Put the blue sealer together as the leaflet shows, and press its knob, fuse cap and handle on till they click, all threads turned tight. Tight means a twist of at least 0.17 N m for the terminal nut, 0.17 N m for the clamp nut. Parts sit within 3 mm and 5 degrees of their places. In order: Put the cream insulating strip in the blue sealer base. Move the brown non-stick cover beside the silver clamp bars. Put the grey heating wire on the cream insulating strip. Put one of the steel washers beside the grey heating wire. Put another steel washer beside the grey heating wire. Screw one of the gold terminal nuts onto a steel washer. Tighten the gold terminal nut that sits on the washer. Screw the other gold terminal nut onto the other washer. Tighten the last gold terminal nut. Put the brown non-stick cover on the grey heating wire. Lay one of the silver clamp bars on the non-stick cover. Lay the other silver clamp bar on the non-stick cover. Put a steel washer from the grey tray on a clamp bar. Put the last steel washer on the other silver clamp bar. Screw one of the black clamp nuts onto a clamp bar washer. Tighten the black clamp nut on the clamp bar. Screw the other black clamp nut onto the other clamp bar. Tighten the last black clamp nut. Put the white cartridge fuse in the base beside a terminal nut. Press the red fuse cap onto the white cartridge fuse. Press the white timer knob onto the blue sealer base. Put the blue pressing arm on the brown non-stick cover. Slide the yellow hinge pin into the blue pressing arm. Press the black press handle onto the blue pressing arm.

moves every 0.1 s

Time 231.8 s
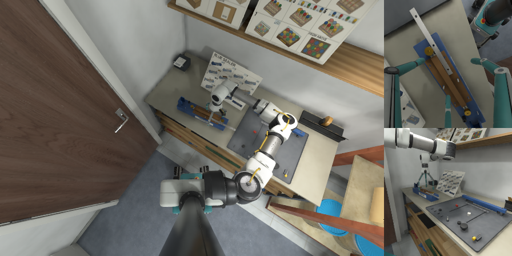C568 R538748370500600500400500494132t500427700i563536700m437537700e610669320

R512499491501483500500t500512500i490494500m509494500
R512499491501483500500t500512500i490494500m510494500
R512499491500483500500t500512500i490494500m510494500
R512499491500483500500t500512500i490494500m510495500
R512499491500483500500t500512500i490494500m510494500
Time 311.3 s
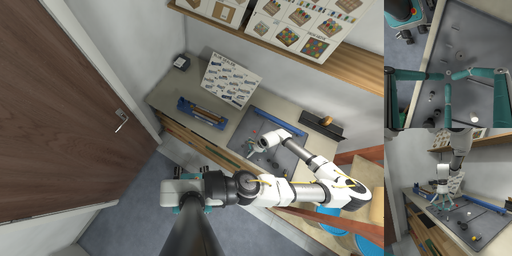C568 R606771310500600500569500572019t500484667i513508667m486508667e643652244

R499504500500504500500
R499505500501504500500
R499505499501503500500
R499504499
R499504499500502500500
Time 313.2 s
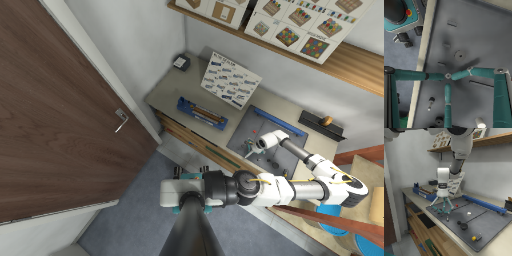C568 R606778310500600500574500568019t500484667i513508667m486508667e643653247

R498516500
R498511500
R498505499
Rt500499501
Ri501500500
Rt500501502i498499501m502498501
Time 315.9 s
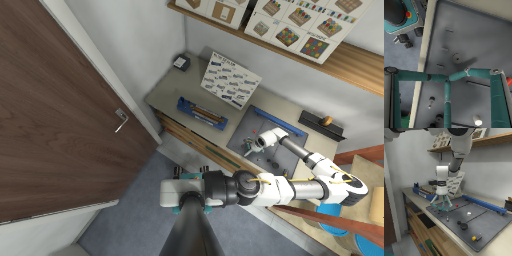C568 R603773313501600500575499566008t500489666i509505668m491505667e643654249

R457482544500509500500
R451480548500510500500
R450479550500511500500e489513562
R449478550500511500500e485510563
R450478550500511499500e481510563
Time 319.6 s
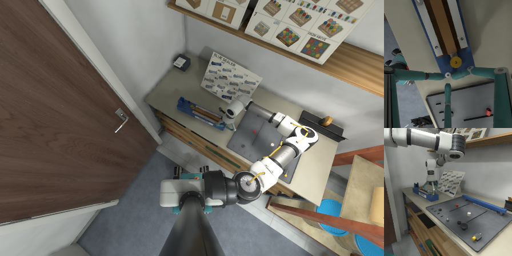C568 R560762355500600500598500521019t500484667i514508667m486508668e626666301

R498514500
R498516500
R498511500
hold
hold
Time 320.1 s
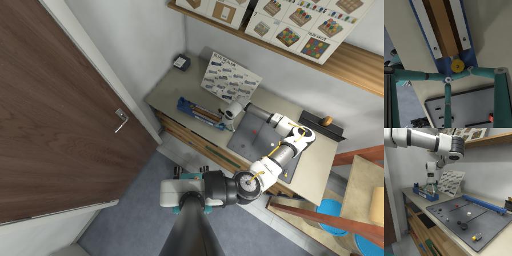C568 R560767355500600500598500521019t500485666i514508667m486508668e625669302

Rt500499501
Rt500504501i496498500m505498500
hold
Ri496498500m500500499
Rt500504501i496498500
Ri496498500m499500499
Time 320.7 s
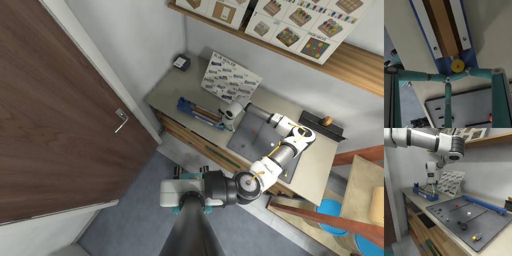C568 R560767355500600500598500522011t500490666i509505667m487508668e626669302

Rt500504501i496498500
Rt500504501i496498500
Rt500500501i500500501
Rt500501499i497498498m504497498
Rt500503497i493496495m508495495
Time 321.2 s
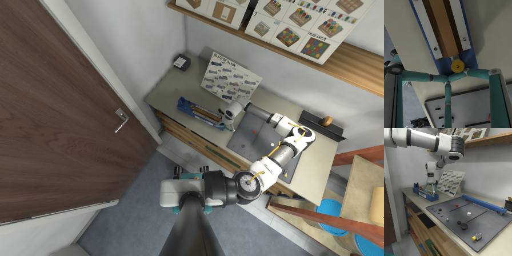C568 R560767356500600500598500521007t500494667i507504668m486508668e626669302

R500501499t500506496i491495494m511494494
hold
R500498499
R500494499
R500487499
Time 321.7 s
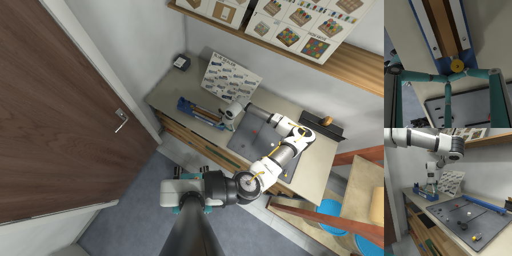C568 R560767355500600500598500521007t500493666i507503667m486508667e626668302

R499477499
R499477499
R498484499
hold
R499497499
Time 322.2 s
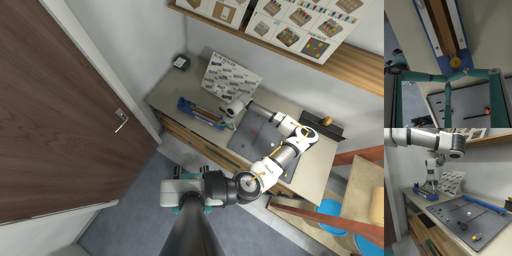C568 R560760355500600500598500521007t500493666i507503667m486508667e627666301

hold
hold
R491490507
R482483517500501500500e490495516
R469483533i490497494m510494495e477495532
R459490544500501500500
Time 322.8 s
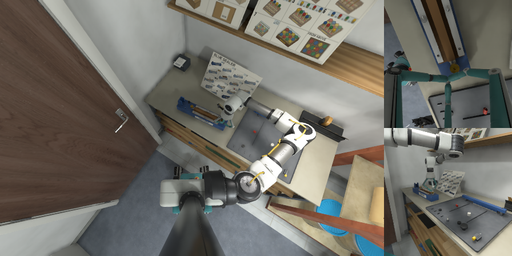C568 R555756361500600500598500521007t500494666i507503667m486508667e622665307

R452498551500501500500
R450504553501502500500
R453506549
R458507544
R469509532501501500500
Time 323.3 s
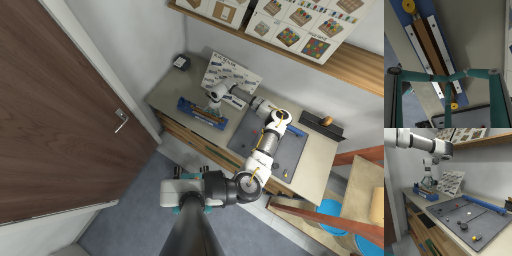C568 R536758382500600499598500519007t500494666i507503667m486508667e602668326

R479511521
R490510510
R495507503
hold
R499501499
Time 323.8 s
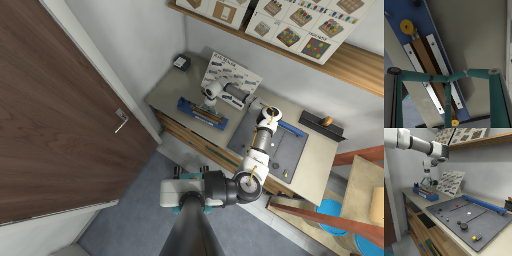C568 R531762388500600500598500518007t500494666i507503667m486508667e596670330

R499499499501500500500
hold
hold
hold
hold
R499502499
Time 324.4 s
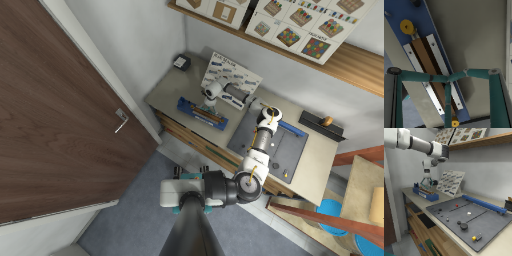C568 R531762388500600500598500518007t500494666i507503667m486508667e596670329

R499505498
R499507498
R499507499
R500506499i489498494
R500505499
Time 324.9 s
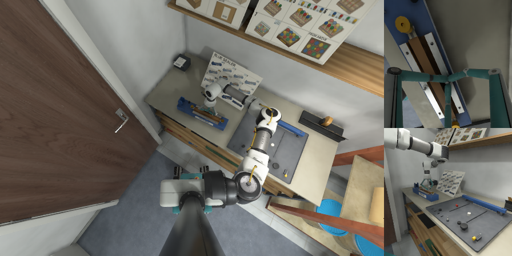C569 R531765388500600500598500518007t500494666i506504667m486508667e595672329

R499503499
hold
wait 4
R500499498
hold
hold
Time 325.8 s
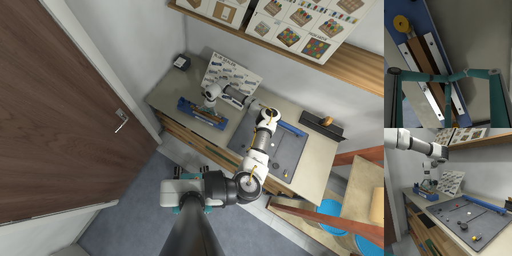C569 R531766388500600500598500518007t500494666i507504667m486508667e595672329

Rt500505498i491498495m509495496
Rt500502499i496499498m504498498
Rt500499500i500500501m500500501
Ri501501500m499501500
Rt500498500i502501500m498501500
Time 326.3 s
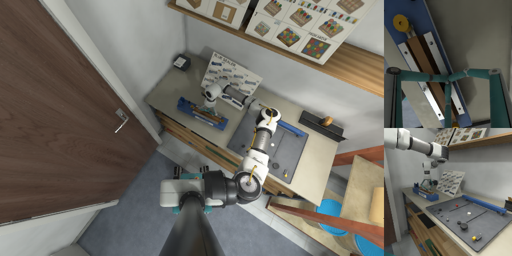C568 R531766388500600500598500518009t500493666i507504668m486509667e596672329

Rt500497500i502502499m497502500
Rt500495500i504503500m495503500
Rt500490500i509505500m491505500
R499499499t500491501m491505500
Rt500494501m493504500
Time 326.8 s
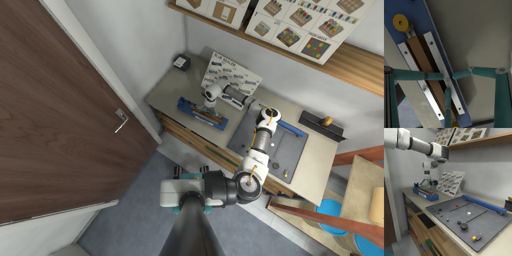C568 R531766388500600500598500518028t500483666i516509667m477513667e596672329

Rt500497501
R499492499m502498500
R499483499m506496500
R499469499t500501500i499499500m501499500
R499458499t500504498i495497498m503499498
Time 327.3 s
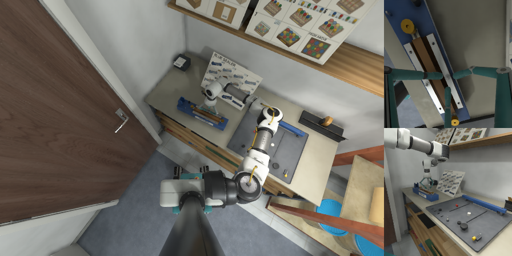C569 R531759388500600501598500518030t500481667i517509667m478513667e596670329

R499463499t500499500i500501500m501500500
R499477499t500498501i502501501m504498501
Ri503502501
Rt500501500i500499500m500499500
Rt500501500i500501500m502499500
Rt500499500
Rt500497502i502501502m501500502
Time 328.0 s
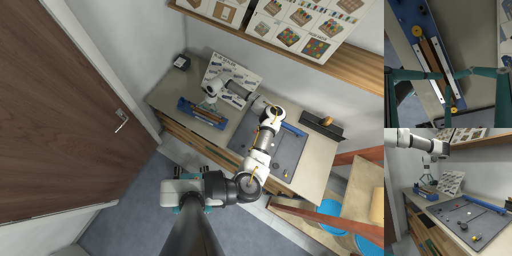C568 R531752388500600500598500518027t500480667i517510667m482511667e597666329

Rt500487513i512507515m489506515
Rt500461528i535520529m466520529
Rt500442528i553530528m447530528
Rt500444515i544525515m455526515
hold
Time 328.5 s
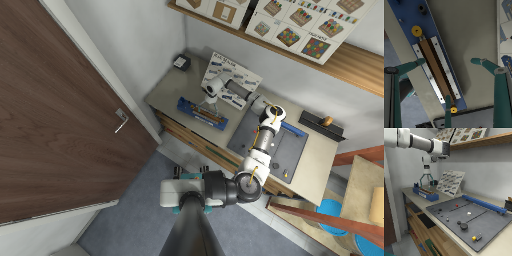C568 R531752388500600500598500518152t500417700i571541700m429541700e597666329

Rt500488500i512507499m488507499
Rt500496500
Ri505503499
R503499495500498500500t500505500i495497500m505497500
R512498486500494500500t500511500i489494500m510494500
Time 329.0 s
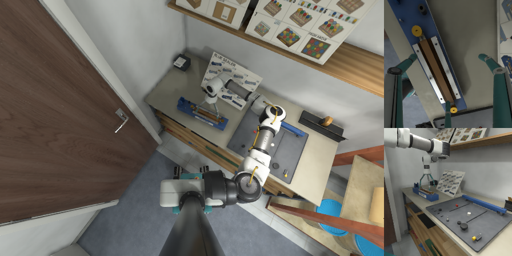C569 R531752387500600500598500519175t500406700i582547700m419547700e598666329

R522497475500489500500t500511500i490494500m510494500
R530495467500485500500t500511500i490495500m510494500
R535495462500483500500t500511500i490494500m510494500
R537495460499483500500t500511500i490494500m510494500
R537495459499482500500t500511500i490494500m510494500
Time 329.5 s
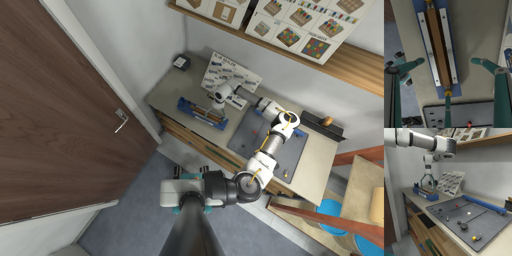C568 R544751375500600501592500538134t500426700i563536700m436537700e612665318

R537496459499482500500t500511500i490494500m510494500
R537497459499482500500t500511500i490494500m510494500e535493460
R537499459499482500500t500511500i490494500m510494500e533493458
R536501459499482499500t500511500i490494500m510494500e531494457
R536504459500482499500t500511500i490494500m510494500e530493454
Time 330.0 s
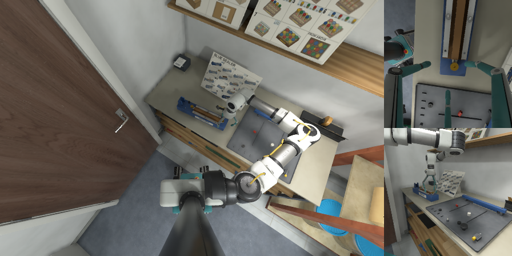C568 R558750359499600501580500560101t500442700i549528700m451528700e627662301

R536506460500482500500t500511500i490494500m510494500e528496451
R537508461500482500500t500512500i490494500m510494500e525496450
R537510460499483500500t500512500i489494500m511494500
R536512460499483499500t500512500i489494500m511494500
R535514461499483499500t500513500i489494500m511494500
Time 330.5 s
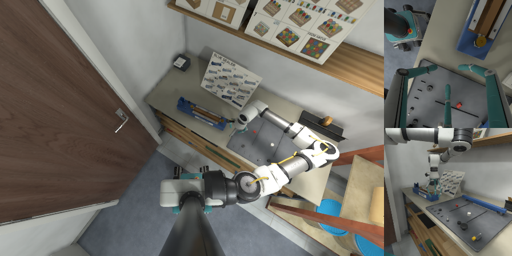C568 R574754342499600501562500579063t500461700i533519700m467519700e638660280

R535515461500482500500t500513500i489494500m511494500
R535515461500483500500t500503499i497498499m504498499
R536514461500483500500t500509498i489493497m512493497
R532515464500484500500t500504500i497498500m503498500
R525517473499488499500t500508498i492495498m508495498
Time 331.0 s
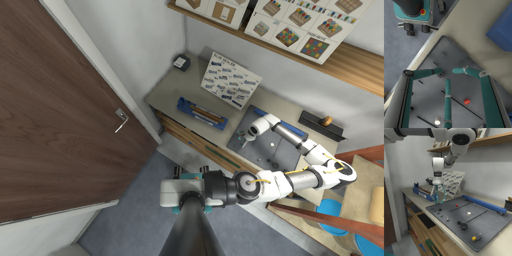C568 R591762325499600500537500593027t500479699i517509698m484509698e642657259

R515516482499492499500t500499501i502502502m497502502
R507513491
R502508496
Rm499501500
Ri501500500
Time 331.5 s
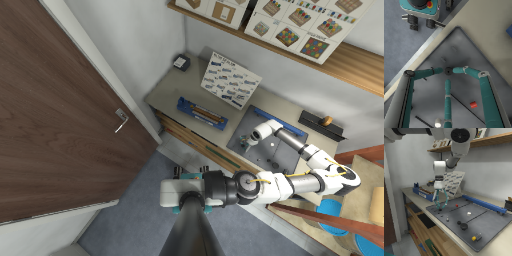C568 R595767320500600499530501595031t500478700i519511700m481511700e642656256

hold
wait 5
R499507499501500500500
R498514499
R498515499
R498510500
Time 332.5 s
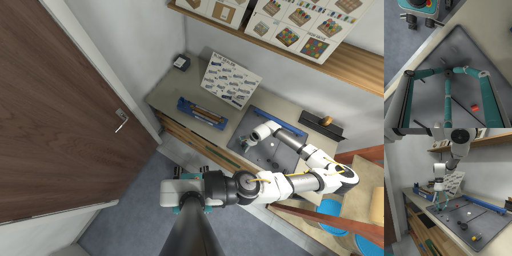C568 R595771320500600500530500595031t500478700i519511700m481511700e642657257

R499505499
hold
hold
hold
Rt500505500i495497500m504497500
hold
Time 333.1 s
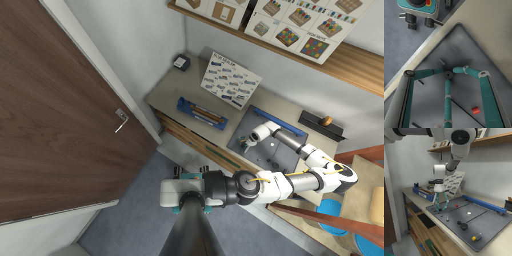C568 R595773320500600500530500595029t500479700i518510700m482511700e642657258

Rt500505500i495497500m504497500
Rt500502499i497498499m503499499
Rt500509497i488493495m512493496
Rt500517494i479488491m521488491
Rt500520492i474486488m526485488
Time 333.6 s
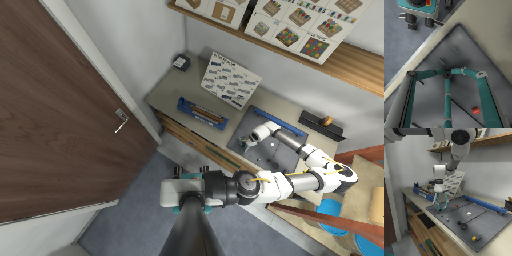C568 R595773320500600500530500595019t500485699i513507699m486508699e642657258

Rt500519493
R499496499i476487489
R499493499t500517494m526484488
R499486499
R498478499
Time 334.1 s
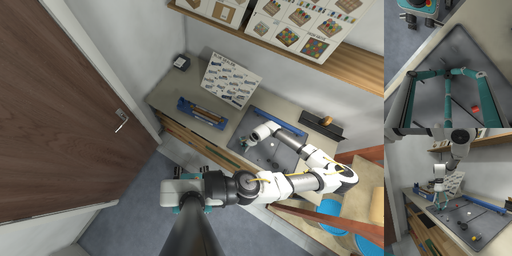C568 R595771320500600500530500595017t500486698i513507699m486509699e642657257

R498477499
R499483499
R499492499
hold
Ri475488489
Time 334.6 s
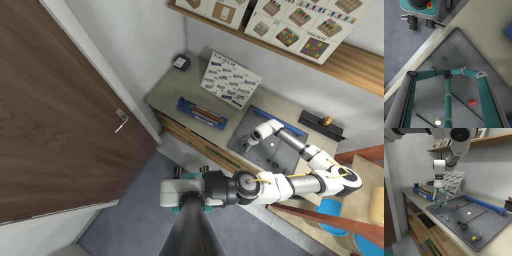C568 R595765320500600500530500595017t500486698i513507699m486509699e643656255

hold
hold
hold
R499499500
hold
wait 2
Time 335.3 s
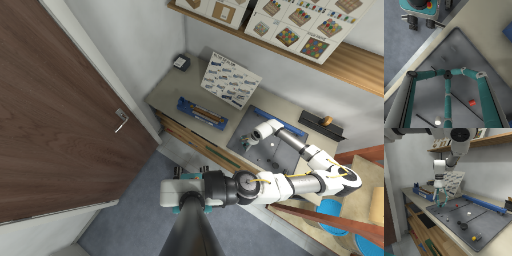C568 R595765321500600500530500595017t500486698i512508699m485508699e643656255

R486495508501496500500
R473490518501492500500
R457485531501487500500
R447482538500484500500
R440480543500482500500e483510568
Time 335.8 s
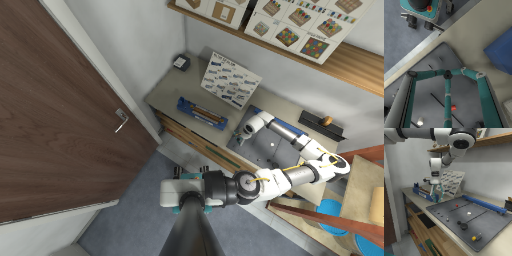C568 R581760331500600501515499599017t500486698i512508699m485508699e641659268

R437479544501481500500
R438479544501481499500
R438480544501481499500
R437482544501481500500t500516495i475488490
R436485545501480500500
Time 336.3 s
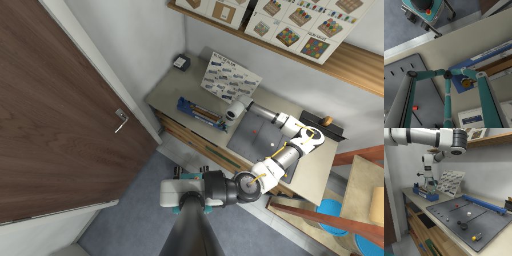C568 R555752351500600501487499599017t500486698i512508699m485508699e628662299

R436489545502480500500
R436493545502480500500e450501556
R439496543502482500500
R444498539501483500500
R457502530501487500500
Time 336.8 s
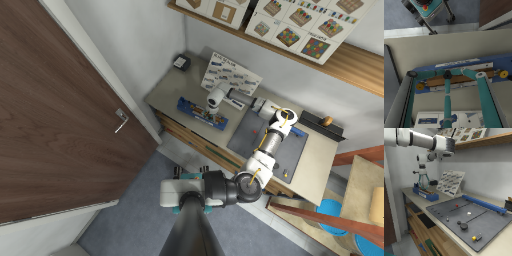C568 R530751370500600502460498591017t500485698i512508699m485508699e607663323

R470505521501491500500i477488490m528486487
R484507510502495500500
R493506503
R497504500501499500500
R499501499
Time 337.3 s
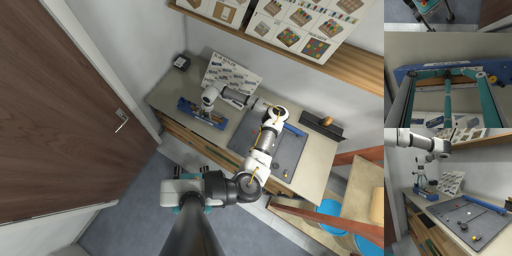C568 R524753374500600503454497589017t500485698i512508699m485508699e600665328

hold
hold
hold
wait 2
R499499499500497500500
R499500499500495500500
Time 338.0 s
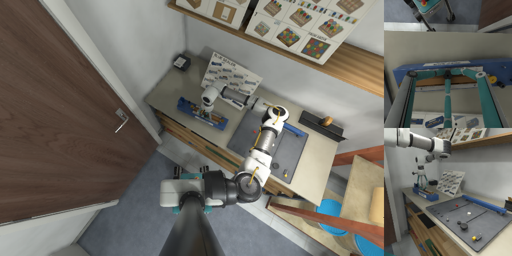C568 R524753374499600503452497588017t500485698i512508699m485508699e600665328

R499500499500493499500
R499500499500492499500
R499500499500492499500
R499500499500492499500
R500500498500492499500
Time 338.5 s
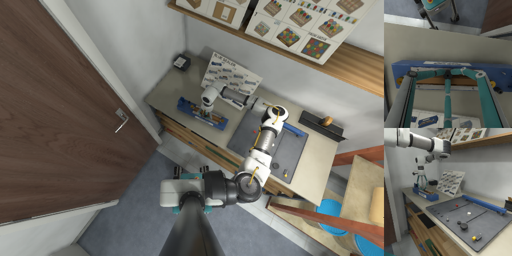C568 R524754374500600503444497582017t500485698i512508699m485508699e600665328

R499500498500492499500
R499500499500492500500
R499501499500494500500
R500503499500496500500
R500504499t499516495m529486487
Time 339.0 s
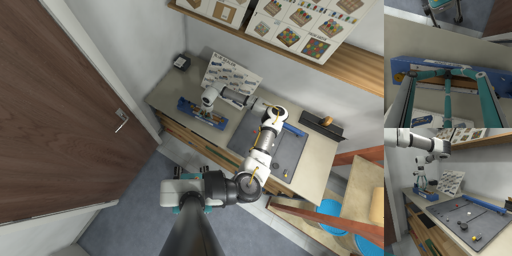C568 R524755374500600503435498576017t500485698i512508699m485508699e600665328

R499505499
R499504499
R499503499
hold
R499500499
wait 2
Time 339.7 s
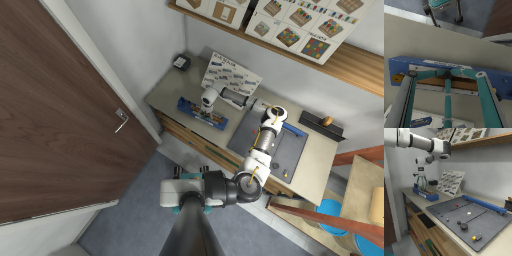C568 R524757374500600503435498576017t500485698i512507699m486508699e599666328

R499500499500517500500
R499500499500535500500
R498500499500554500500
R498500499500565500500
R499500499500571500500t499516495i476490490m527484486
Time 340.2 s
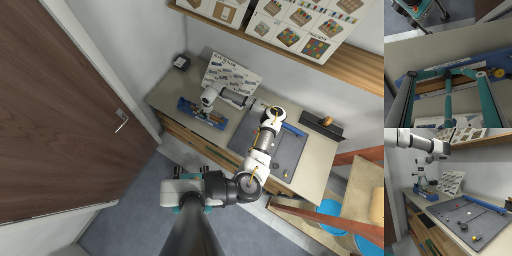C568 R524756374502600503482498598017t500486698i513507699m486509699e599667329

R499500499500572500500
R499500499500573500500t499515495m527483486e497504501
R499500499500573500500
R499499498500573500500
R499500498500573500500
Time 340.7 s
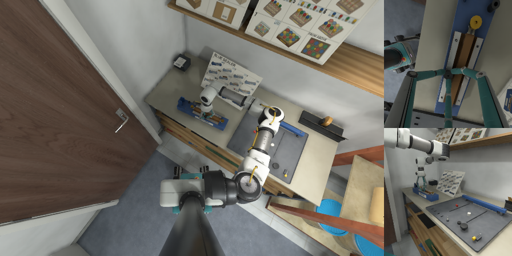C568 R524757374503600500579498562017t500486698i514507699m487510698e597669329

R499500498500573500500
R499500498500573500500t499515495i474491490m526482487
R499499498499573500500
R499499497499573500500
R499500497499573500500
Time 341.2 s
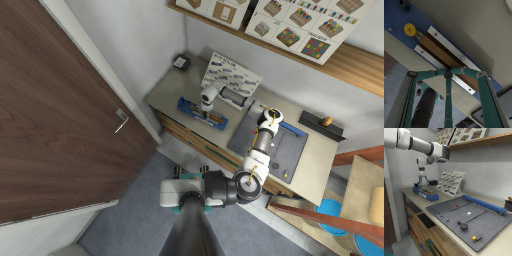C569 R524757374501600497591498459018t500486698i514507699m488509698e598673328

R499500497500573500500t499515495i473492490m526480486e505505496
R499499496500573500500
R498499496500573500500
R498499497499573500500
R497499497499573500500
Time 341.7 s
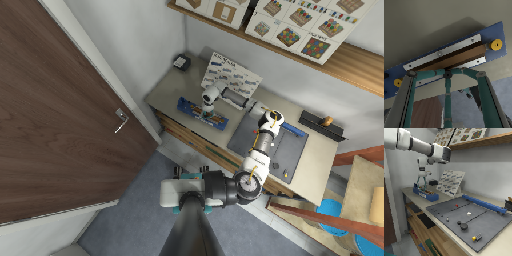C569 R525756374498600498506498400018t500484699i513508699m487508698e599675326

R497499497500573500500
R498499498500573500500t499518494i480487491m524483487
R498499498500573500500
R498499498500573501500e503505496
R498499498500573500500t499519494i481486491m524484488
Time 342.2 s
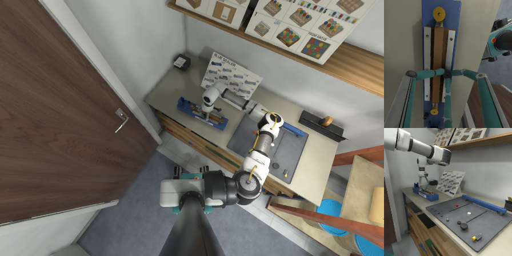C568 R524757374497600501414498449017t500483699i510510699m488507698e600678325

R499499498500572500500
R499499498500566500500t499519494i482485491
R499499498500556500500t499514496i486488494m519487492
R499499498500538501500t500505499i495496498m506495498
R499499498500520500500t500499500i500501500m499500500
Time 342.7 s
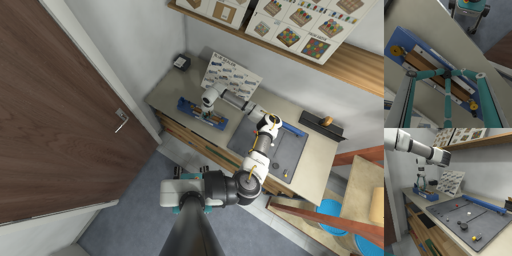C569 R524757374499600503407498536018t500483699i510510699m487507699e600680324

Rt500499500i501501500
R499499498t500498500i502501500m499500499
Rt500498500i502501500m499500499
Rt500497500i503501500m499501500
Rt500499500m499500500
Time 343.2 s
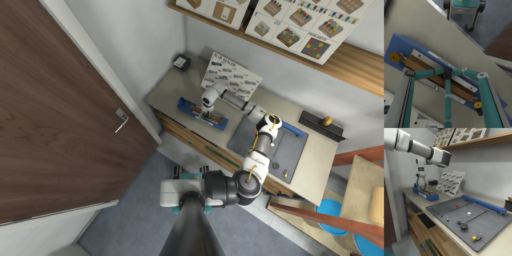C568 R524757374499600503409498542025t500480699i513512699m483509698e600681324

hold
R499499499500491500500
R500498499500475500500
R500498500500457500500
R500498500500443500500t500499500i502500500
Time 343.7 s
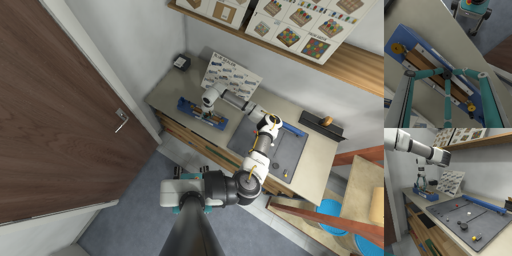C568 R524757374499600502402498518026t500480699i514512699m483509698e600680324

R500498500500434500500i504500500m499501500
R500498499500430500500i504499500m499502501
R500497500500429500500t500499500m498502501e502490502
R500498500500429500500i502499501
R499498500500429500500t500498501
